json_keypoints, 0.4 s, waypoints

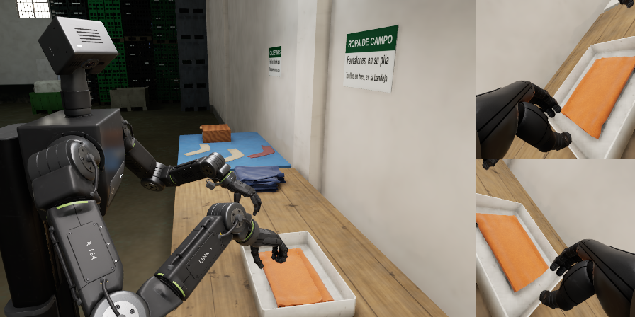R 504 -148 979, 15 5 -99, 91 38 16, 32, tips 12 17 104, 18 62 105, 3 62 105, -10 62 102, -23 64 92. L 507 147 977, 15 -6 -99, -91 37 -16, 32, tips 12 -17 105, 18 -61 106, 4 -62 105, -10 -62 102, -23 -64 92. Base. Camera 319 -884 1470, 14 95 -28, 99 -15 -1
{"right": {"points": [485.6, -155.1, 1097.6, 480.2, -158.5, 975.0, 527.6, -138.4, 983.4], "thumb": [12.4, 17.1, 104.5], "index": [17.7, 61.8, 105.5], "middle": [3.2, 62.0, 104.9], "ring": [-10.3, 62.2, 102.1], "little": [-23.1, 63.9, 91.6]}, "left": {"points": [488.9, 154.1, 1095.7, 483.3, 157.1, 973.1, 531.2, 137.5, 981.6], "thumb": [12.1, -16.6, 104.6], "index": [17.6, -61.4, 105.6], "middle": [3.7, -61.9, 105.5], "ring": [-10.2, -61.8, 102.0], "little": [-23.1, -63.9, 91.7]}, "base": [0.0, 0.0, 0.000]}

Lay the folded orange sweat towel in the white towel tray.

{"right": {"points": [448.7, -200.4, 1129.2, 441.6, -205.0, 1006.8, 485.0, -178.0, 1014.1], "thumb": [12.7, 16.4, 104.2], "index": [17.7, 61.4, 105.5], "middle": [3.5, 62.5, 105.0], "ring": [-10.2, 61.8, 102.0], "little": [-23.0, 63.9, 91.6]}, "left": {"points": [449.6, 201.7, 1127.6, 442.9, 206.5, 1005.0, 487.1, 179.2, 1012.7], "thumb": [12.2, -16.7, 104.6], "index": [17.5, -61.8, 105.6], "middle": [3.2, -62.1, 105.9], "ring": [-11.0, -61.1, 102.6], "little": [-23.1, -64.2, 91.5]}, "base": [0.0, -0.2, 0.000]}
